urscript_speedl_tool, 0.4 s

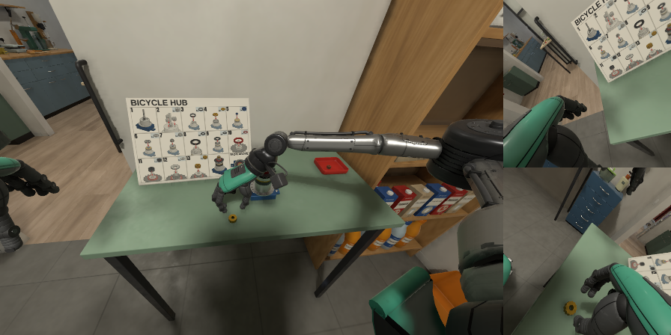R -30 383 313, 1 100 0, -99 1 -14, 36, tips 15 21 124, 23 72 125, 6 73 125, -10 40 66, -21 39 60. L -354 252 178, 0 100 0, 41 0 -91, 96, tips 15 12 123, 21 -106 124, 4 -106 125, -13 -107 122, -28 -104 102. Base. Camera 446, 3 61 79, 100 -6 0

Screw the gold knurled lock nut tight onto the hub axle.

speedl(in_tool([0.004, 0.005, 0.047, 0.01, 0.00, -0.27]), a=5) # right
rq_move(177) # right
set_thumb([0.001, 0.013, -0.002]) # right
set_index([0.000, -0.007, -0.001]) # right
set_middle([0.001, -0.009, -0.001]) # right
set_ring([0.000, 0.001, -0.002]) # right
set_little([0.000, 0.000, 0.000]) # right
speedl(in_tool([0.000, 0.000, 0.000, 0.00, 0.00, 0.00]), a=5) # left
rq_move(0) # left
set_thumb([0.000, 0.000, 0.000]) # left
set_index([0.000, 0.000, 0.000]) # left
set_middle([0.000, 0.000, 0.000]) # left
set_ring([0.000, 0.000, 0.000]) # left
set_little([0.000, 0.000, 0.000]) # left
set_base([0.000, 0.000, 0.000])
